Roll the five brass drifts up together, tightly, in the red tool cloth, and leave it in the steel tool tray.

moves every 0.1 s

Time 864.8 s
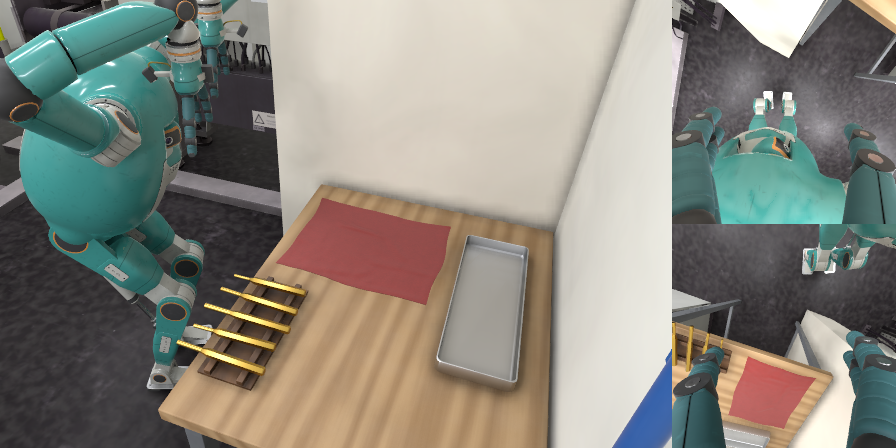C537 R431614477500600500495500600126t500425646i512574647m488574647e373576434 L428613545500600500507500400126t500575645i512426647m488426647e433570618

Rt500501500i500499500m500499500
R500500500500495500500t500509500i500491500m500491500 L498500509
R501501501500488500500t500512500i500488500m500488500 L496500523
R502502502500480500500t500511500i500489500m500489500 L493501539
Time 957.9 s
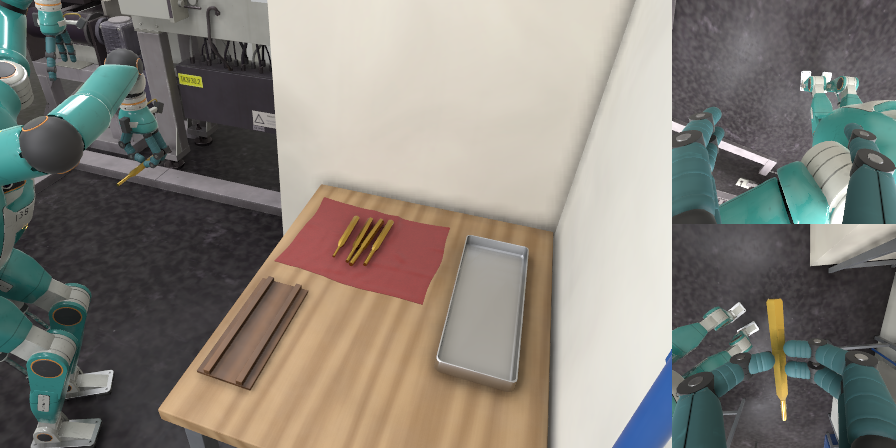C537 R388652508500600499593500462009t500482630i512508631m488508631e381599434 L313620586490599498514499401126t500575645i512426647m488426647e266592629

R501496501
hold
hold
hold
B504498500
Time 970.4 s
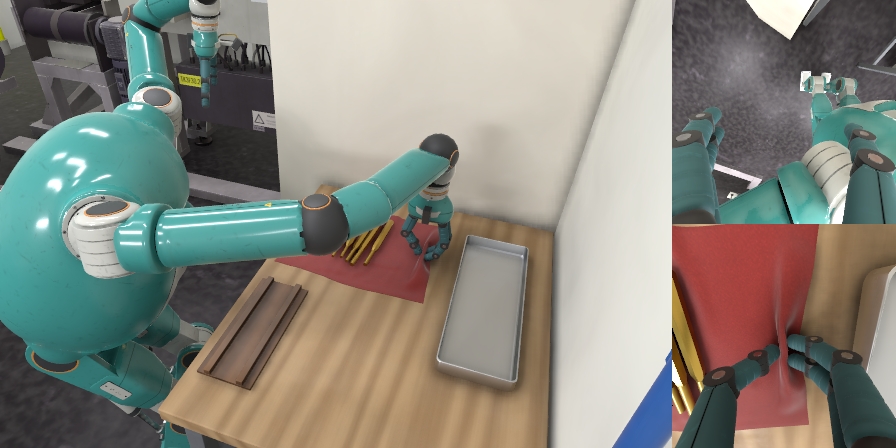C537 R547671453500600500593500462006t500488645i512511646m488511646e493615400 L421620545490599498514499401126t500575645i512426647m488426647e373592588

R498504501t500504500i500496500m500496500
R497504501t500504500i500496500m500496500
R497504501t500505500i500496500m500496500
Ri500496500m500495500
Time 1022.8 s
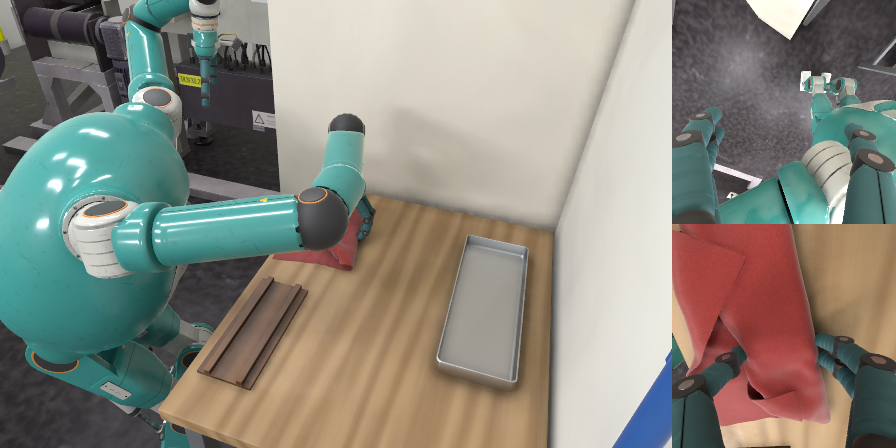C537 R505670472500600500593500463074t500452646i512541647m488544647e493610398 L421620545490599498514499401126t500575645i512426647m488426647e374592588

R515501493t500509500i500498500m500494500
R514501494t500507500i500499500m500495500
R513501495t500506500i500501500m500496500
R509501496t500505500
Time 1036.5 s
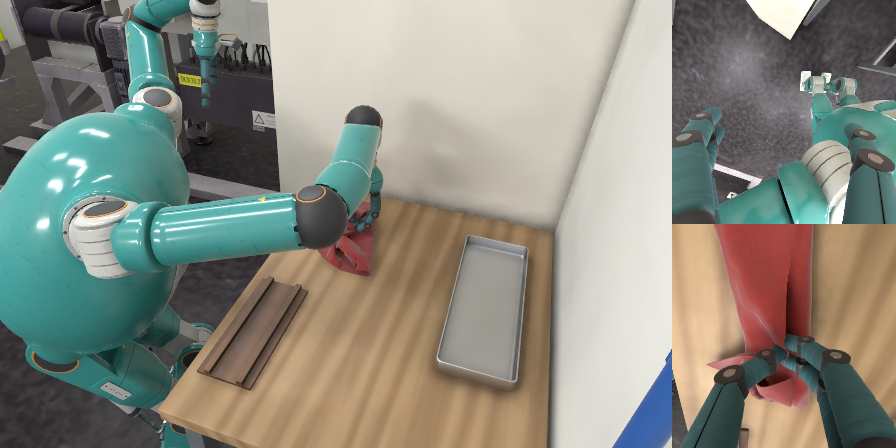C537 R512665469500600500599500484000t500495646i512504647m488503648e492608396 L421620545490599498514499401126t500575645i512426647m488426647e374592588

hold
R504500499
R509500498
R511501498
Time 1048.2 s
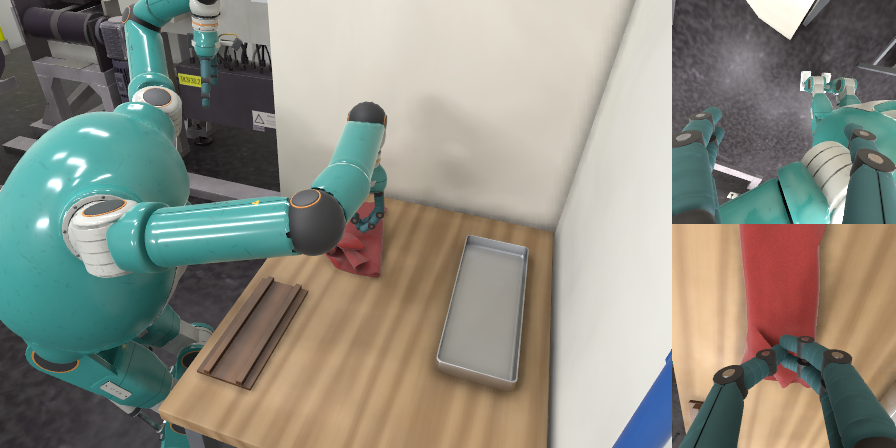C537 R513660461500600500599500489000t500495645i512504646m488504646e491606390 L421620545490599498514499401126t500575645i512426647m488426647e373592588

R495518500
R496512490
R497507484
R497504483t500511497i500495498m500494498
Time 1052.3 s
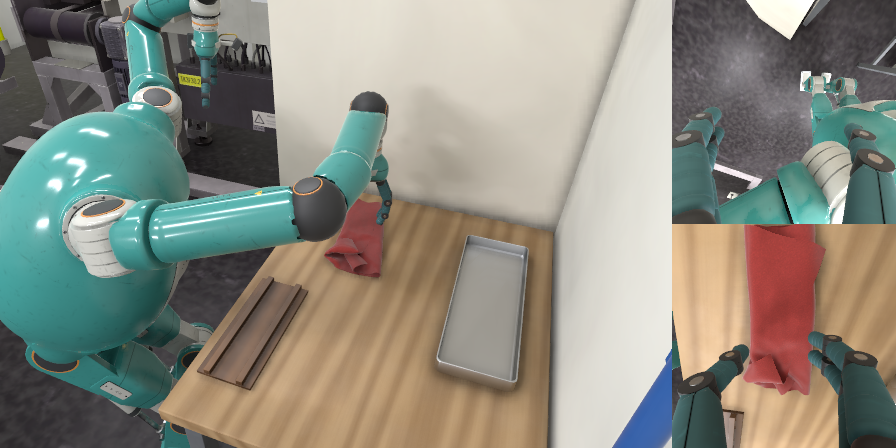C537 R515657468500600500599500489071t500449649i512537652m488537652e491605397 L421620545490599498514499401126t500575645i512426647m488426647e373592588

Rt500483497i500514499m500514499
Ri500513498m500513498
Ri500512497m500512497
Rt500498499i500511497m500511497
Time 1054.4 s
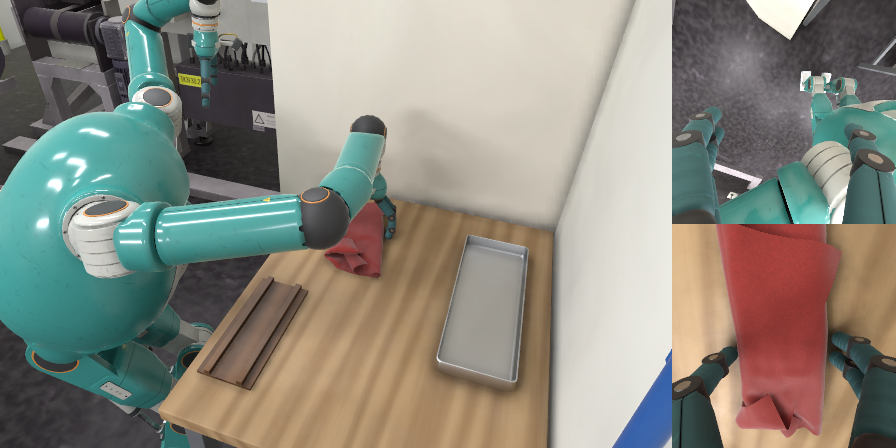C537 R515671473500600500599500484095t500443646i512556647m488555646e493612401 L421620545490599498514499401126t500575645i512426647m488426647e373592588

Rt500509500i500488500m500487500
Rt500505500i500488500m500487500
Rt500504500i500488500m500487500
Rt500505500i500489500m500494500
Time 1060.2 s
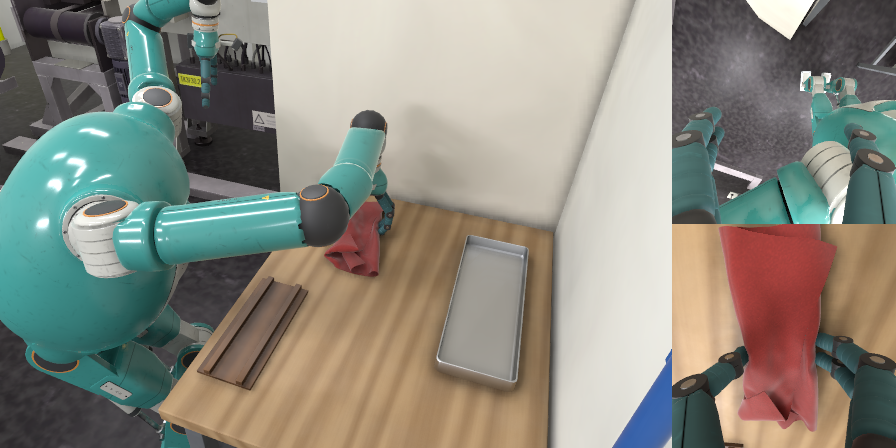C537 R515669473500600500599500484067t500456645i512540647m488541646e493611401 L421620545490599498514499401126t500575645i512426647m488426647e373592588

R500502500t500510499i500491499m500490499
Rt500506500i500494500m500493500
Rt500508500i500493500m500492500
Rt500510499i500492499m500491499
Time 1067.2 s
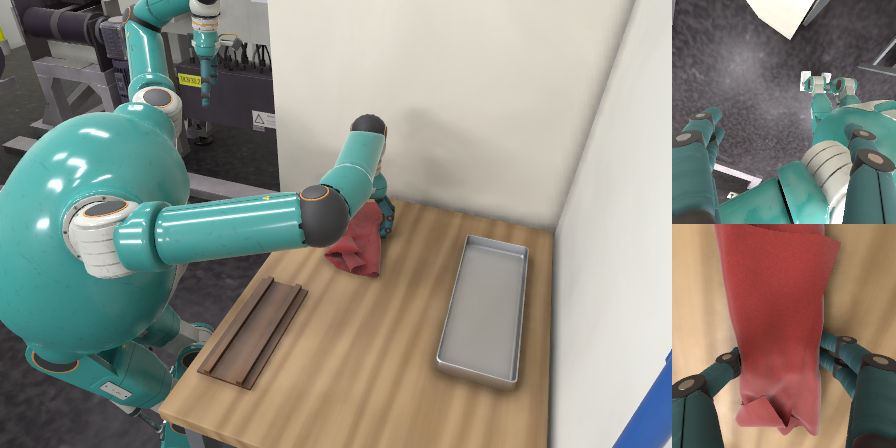C537 R515671473500600500599500484073t500453645i512543646m488543646e493611401 L421620545490599498514499401126t500575645i512426647m488426647e374592588

R500501500
R500502500
R500503500
R500504500
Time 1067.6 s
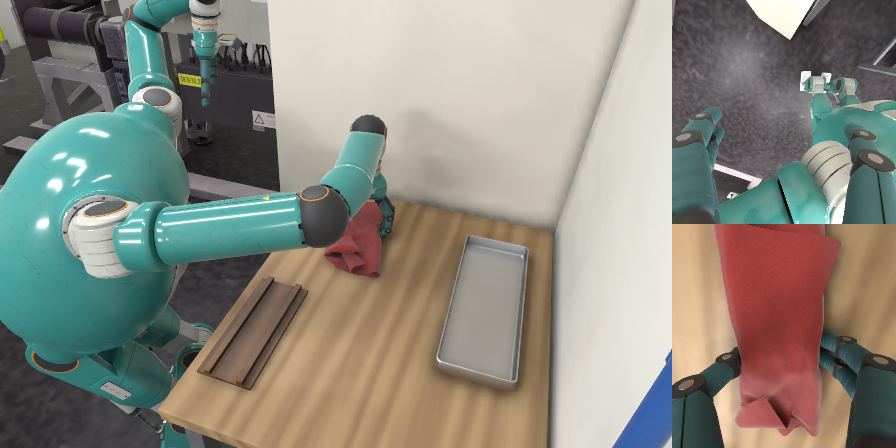C537 R515671473500600500599500484073t500453645i512543646m488544646e493612401 L421620545490599498514499401126t500575645i512426647m488426647e373592588

R500505500
hold
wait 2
R500503500t500524497i500480498m500480498
R500502500t500509501i500495501m500495501
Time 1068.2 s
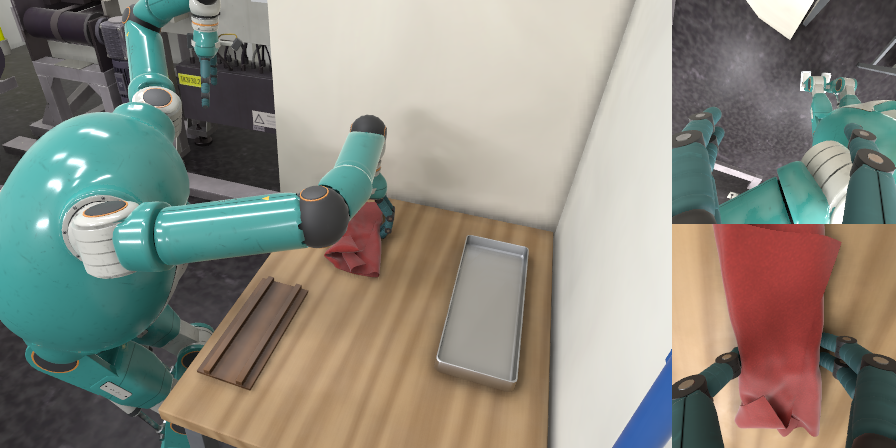C537 R515671473500600500599500484073t500453645i512543646m488544646e493612401 L421620545490599498514499401126t500575645i512426647m488426647e374592588

R500501500t500491501i500512501m500511501
R500499500t500486500i500518500m500517500
R500493500t500483499i500519499m500519499
R498486500t500489499m500512499
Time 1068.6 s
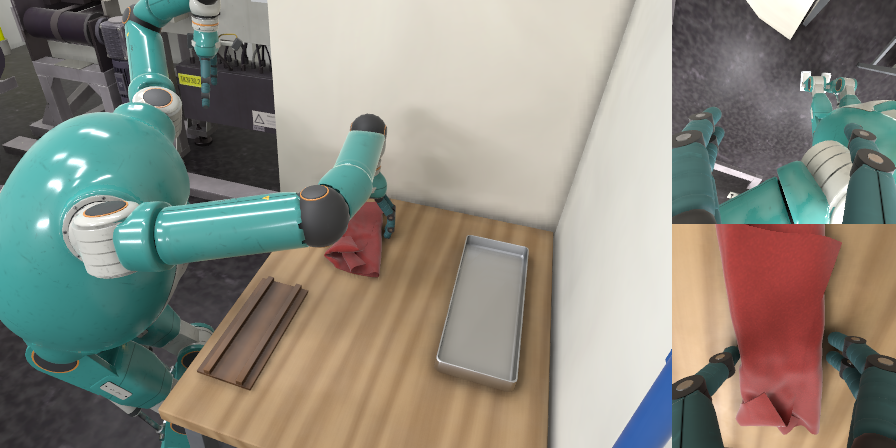C537 R515670473500600500599500485100t500441646i512558647m488558647e493611401 L421620545490599498514499401126t500575645i512426647m488426647e374592588

R493484501t500496499i500504499m500504499
R487487502
R483493502t500501500i500498500m500499500
R482500502
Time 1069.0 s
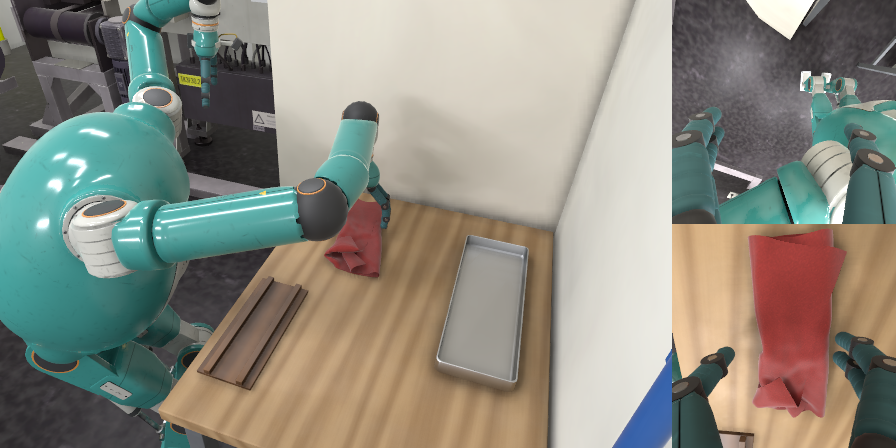C537 R510665473500600500599500485107t500437645i512562646m488562646e492608400 L421620545490599498514499401126t500575645i512426647m488426647e373592588

R488506502
R495509501
R499506501
R500502500
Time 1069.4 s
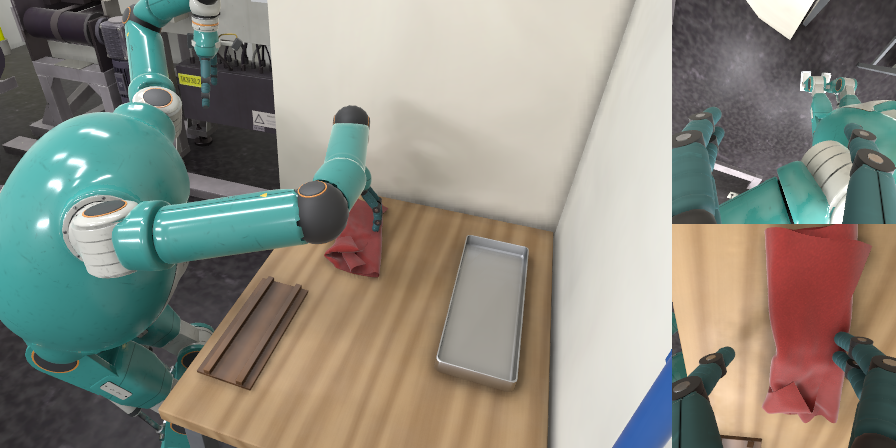C537 R507667474500600500599500484107t500438645i512561646m488561647e492609400 L421620545490599498514499401126t500575645i512426647m488426647e374592588

hold
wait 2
R500501500
R500502500
R500503500
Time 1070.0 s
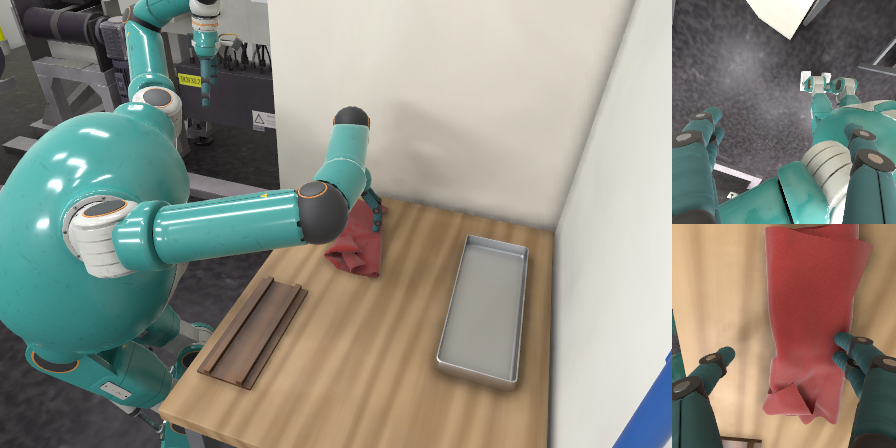C537 R507668474500600500599500484107t500438645i512561646m488562647e492609400 L421620545490599498514499401126t500575645i512426647m488426647e374592588

hold
R497502501m500499500
R494502501
R492502501
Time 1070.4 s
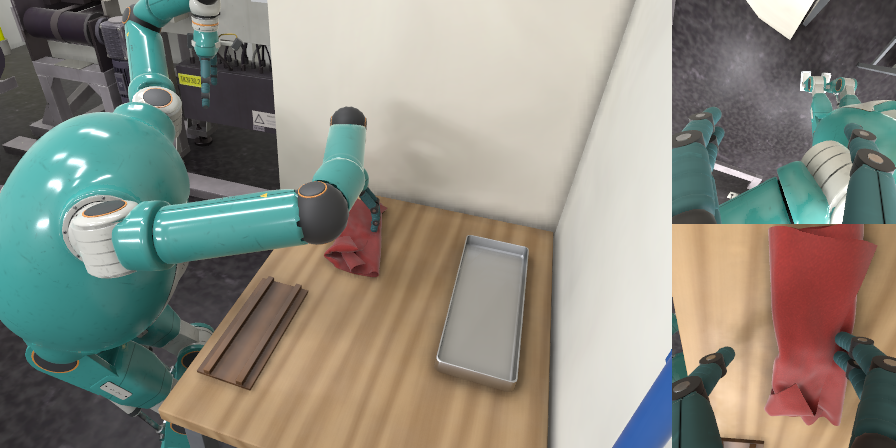C537 R505668474501600500599499484107t500438645i512562646m488562646e492609400 L421620545490599498514499401126t500575645i512426647m488426647e374592588

R491502501i500499501
R491501502m500498501
R491501502
R490502502i500497501
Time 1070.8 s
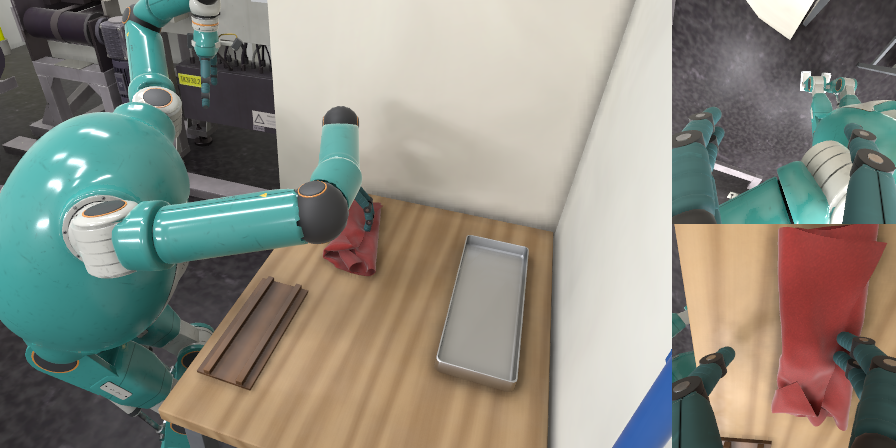C537 R502668475501600500599499484108t500438645i512563646m488562646e492609400 L421620545490599498514499401126t500575645i512426647m488426647e374592588

R491502501i500496501
R491502501i500496501
R491501502i500496501m500496500
R491501502i500495501
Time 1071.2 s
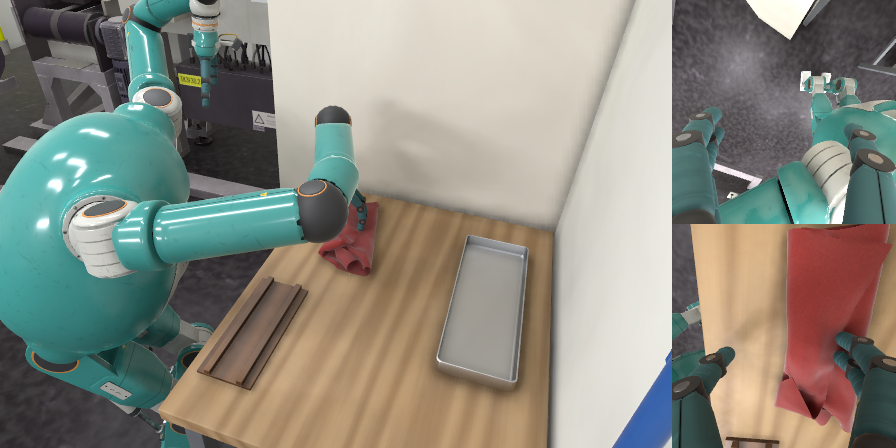C537 R498668476501600500599499484107t500438645i512562647m488561646e492609401 L421620545490599498514499401126t500575645i512426647m488426647e374592588

R492501501
R494501501m500497501
Ri500496501
Rm500499501
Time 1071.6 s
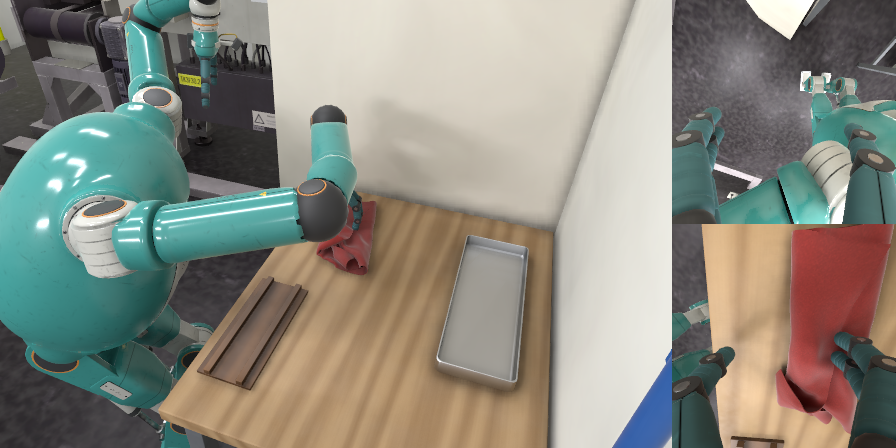C537 R496668476501600500599499484106t500438645i512561647m488560647e492609401 L421620545490599498514499401126t500575645i512426647m488426647e373592588

R500502500
hold
R500501500t500499500i500498501m500501500
R502493500
R506485499i500499501
R517487497i500501500m500502500
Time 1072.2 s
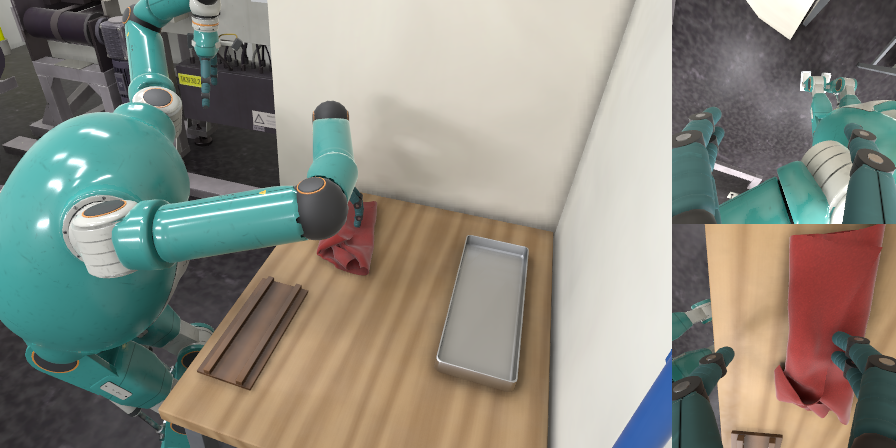C537 R497664476500600500599500485106t500437645i512559648m488560647e492607401 L421620545490599498514499401126t500575645i512426647m488426647e374592588

R526495496i500502499
R527503495i500502499
R523508496i500502499
R514513498
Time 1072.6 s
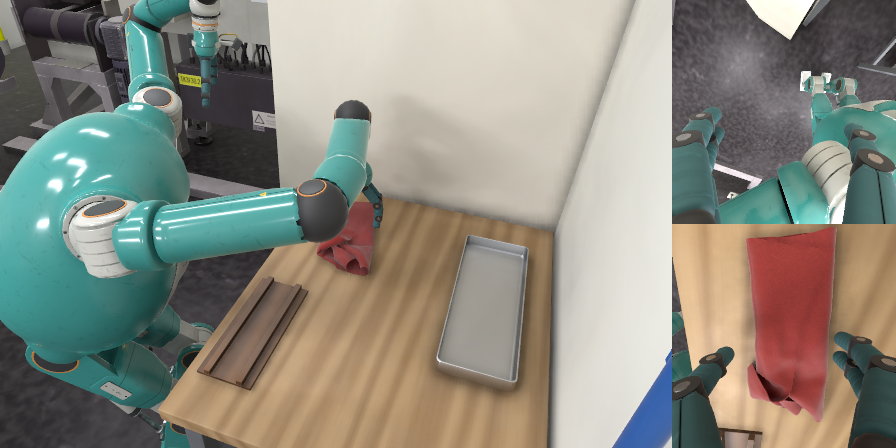C537 R507664474500600500599500484108t500437645i512561647m488562647e492609400 L421620545490599498514499401126t500575645i512426647m488426647e374592588

R505515500
R501515500
R500514500
R500508500
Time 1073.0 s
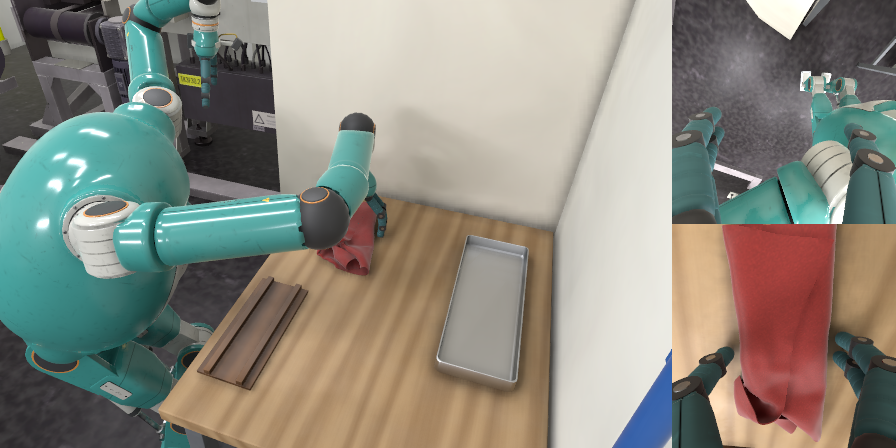C537 R509671474500600500599500484108t500437645i512562646m488562647e493612400 L421620545490599498514499401126t500575645i512426647m488426647e373592588

hold
hold
Rt500509500i500491500m500492500
Rt500513500i500488500m500489500
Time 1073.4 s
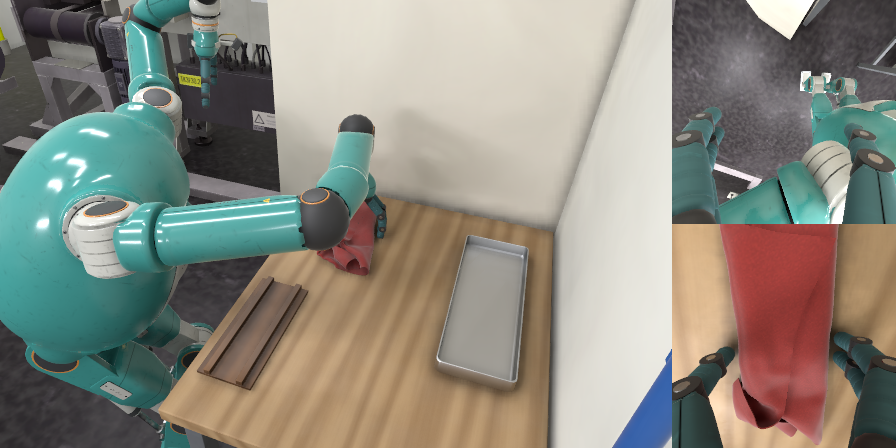C537 R509672474500600500599500484107t500437645i512561646m488562647e493612400 L421620545490599498514499401126t500575645i512426647m488426647e373592588

Ri500488500m500489500
Rt500509500i500487500m500488500
Ri500487500m500488500
Rt500505500i500487500m500488500
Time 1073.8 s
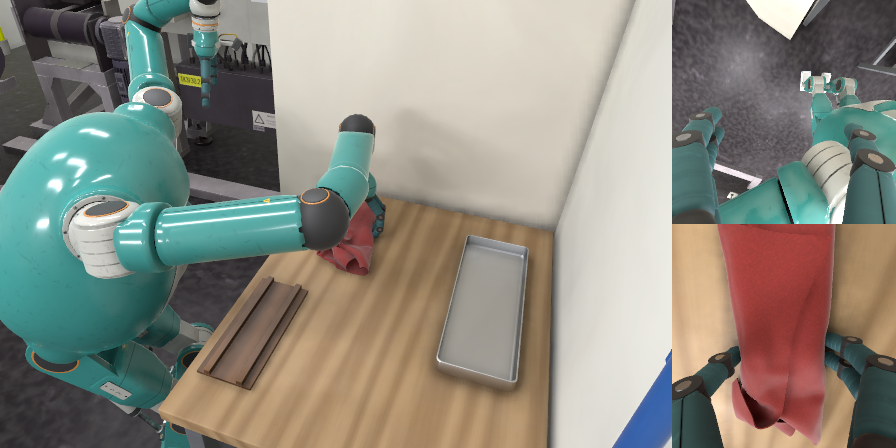C537 R510671474500600500599500484082t500449645i512547646m488548646e493612400 L421620545490599498514499401126t500575645i512426647m488426647e374592588

Rt500506500i500487500m500488500
R498502500t500508500i500489500m500488500
Rt500509500i500495500m500495500
Rt500505500i500500501m500495500
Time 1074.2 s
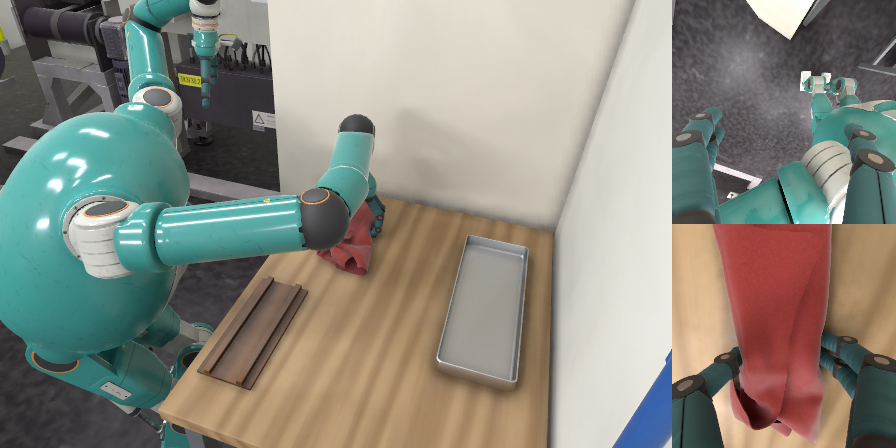C537 R510671474501600500599499484075t500452645i512544646m488544646e493612400 L421620545490599498514499401126t500575645i512426647m488426647e374592588

Rt500504500i500496500m500496500
Rt500514499i500487499m500487499
Rt500524497i500479497m500479497
Rt500527496i500476497m500477497
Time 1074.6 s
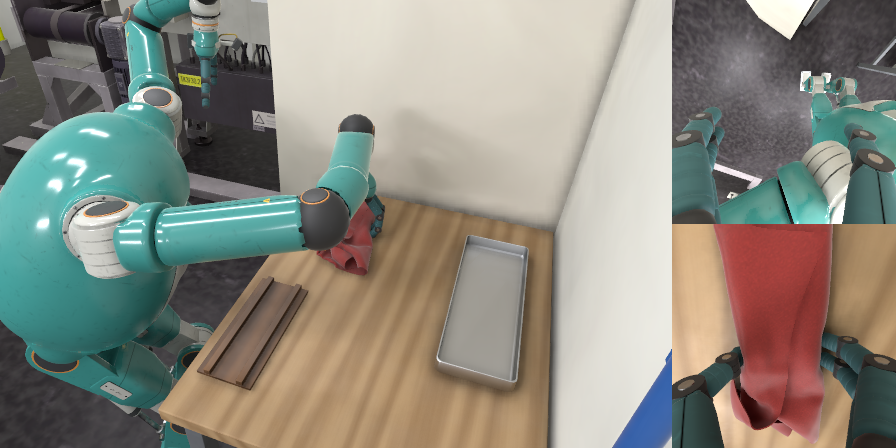C537 R510671474501600500599499484074t500453645i512544646m488544646e493612400 L421620545490599498514499401126t500575645i512426647m488426647e374592588

Rt500527496m500476497
Rt500528496
hold
hold
hold
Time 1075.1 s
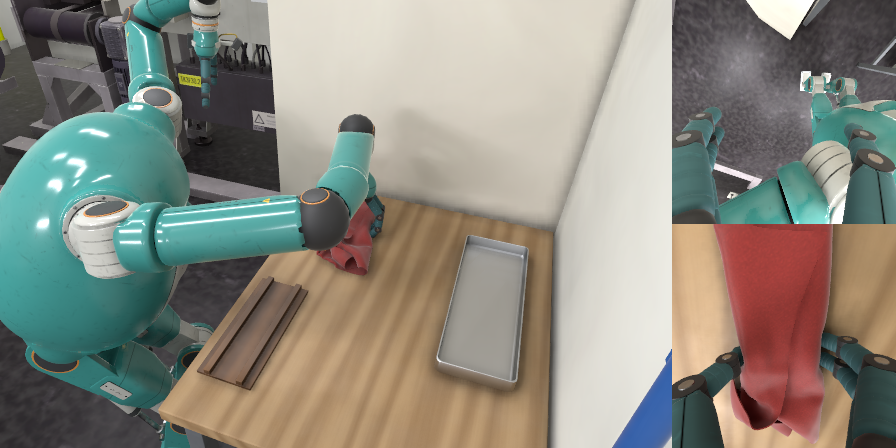C537 R510671474501600500599499484073t500453645i512544646m488544646e493612400 L421620545490599498514499401126t500575645i512426647m488426647e374592588

hold
hold
hold
R499501500
R499500500
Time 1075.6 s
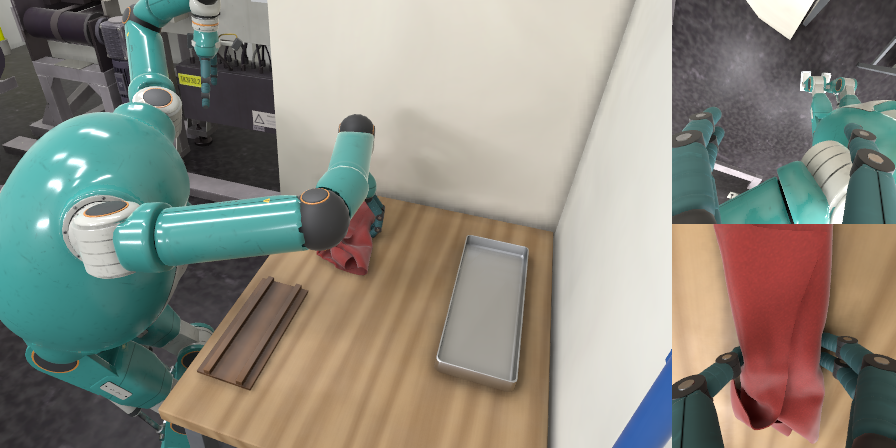C537 R510671474501600500599499484073t500453645i512544646m488543646e493612400 L421620545490599498514499401126t500575645i512426647m488426647e374592588

R499498500
hold
R499498500
Ri500477497
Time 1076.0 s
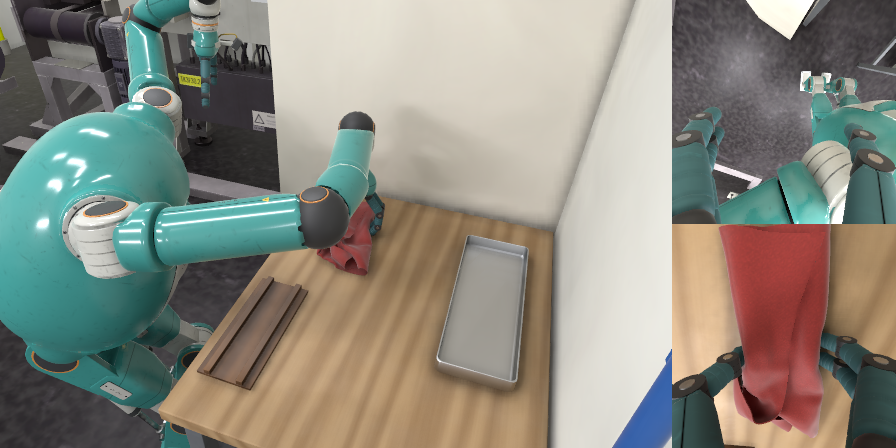C537 R509670474500600500599500484071t500455645i512543646m488543646e493612400 L421620545490599498514499401126t500575645i512426647m488426647e374592588

R499501500i500477497
Rt500527496i500476497m500476497
R499503500t500522496i500480497m500480497
R499502500t500516497i500483498m500484498
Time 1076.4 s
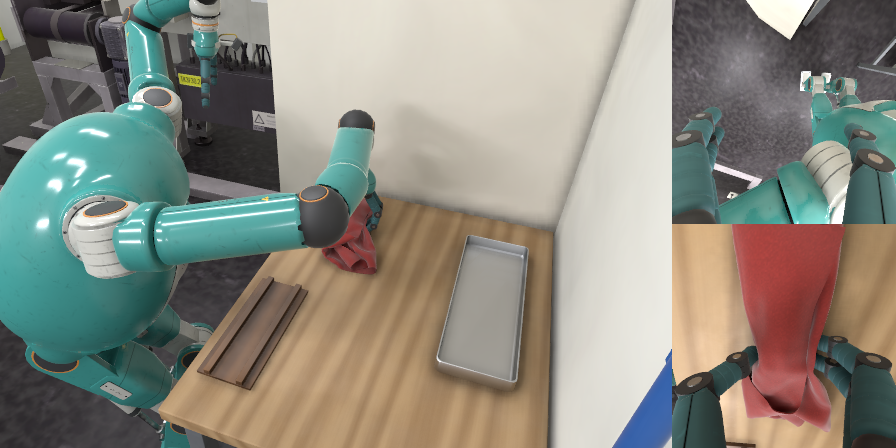C537 R509669474500600500599500484050t500466644i512533646m488532646e493611400 L421620545490599498514499401126t500575645i512426647m488426647e374592588

R499503500t500512498i500486498m500487498
R498503500t500507499i500490499m500491499
Rt500503500i500493500m500494500
R498503500
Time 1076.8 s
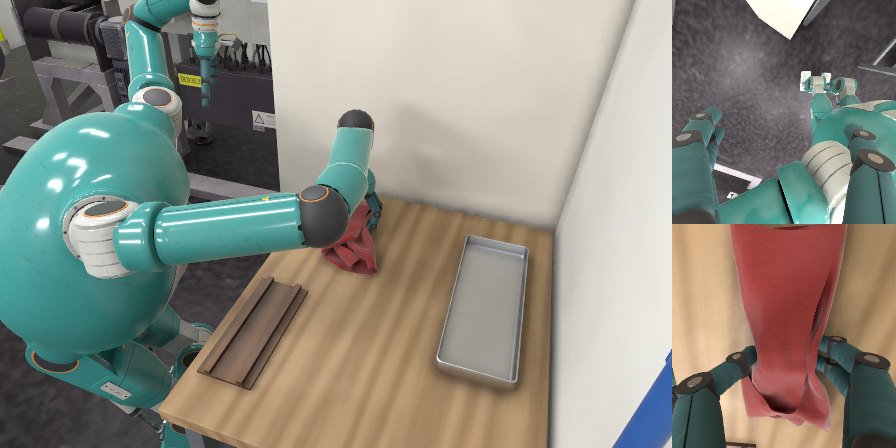C537 R509669474501600500599499484051t500465645i512534646m488532646e493611400 L421620545490599498514499401126t500575645i512426647m488426647e374592588

hold
R498503500
R497503500
hold
hold
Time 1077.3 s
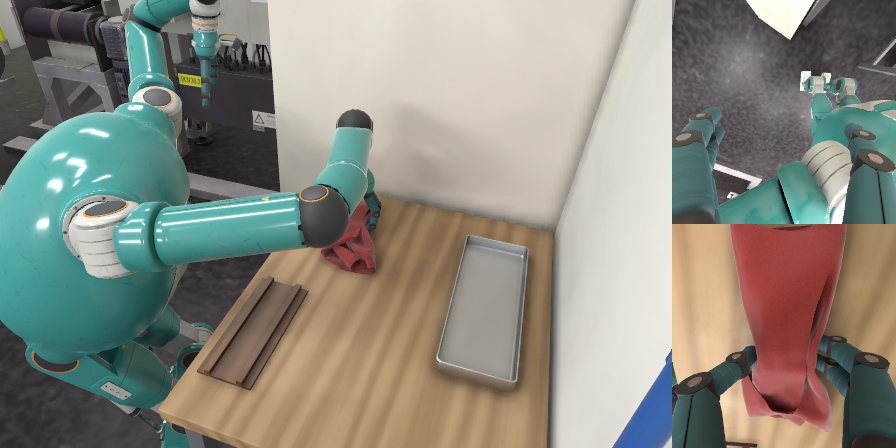C537 R509669474501600500599499484051t500465645i512534647m488532647e493611400 L421620545490599498514499401126t500575645i512426647m488426647e374592588

R498503501
R497503501
R497503500500500501500
hold
R498502500
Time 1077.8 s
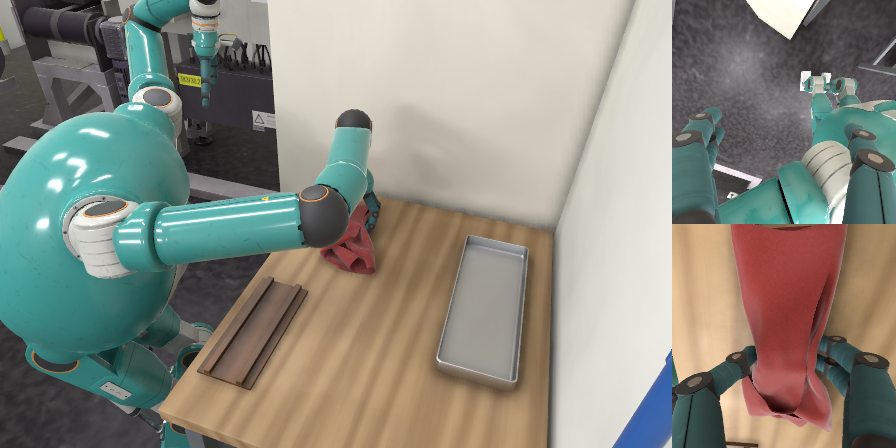C537 R508669474501600500599499484051t500465645i512534647m488532647e493611400 L421620545490599498514499401126t500575645i512426647m488426647e374592588

R497503501
hold
R498503500
hold
hold
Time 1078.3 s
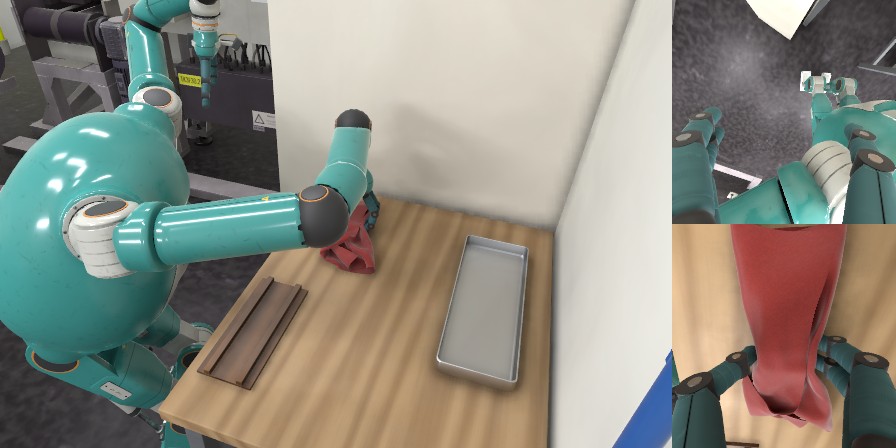C537 R508669474501600500599499484051t500465645i512533647m488532647e493611400 L421620545490599498514499401126t500575645i512426647m488426647e374592588

hold
hold
R498500500
R498498501
R498497501
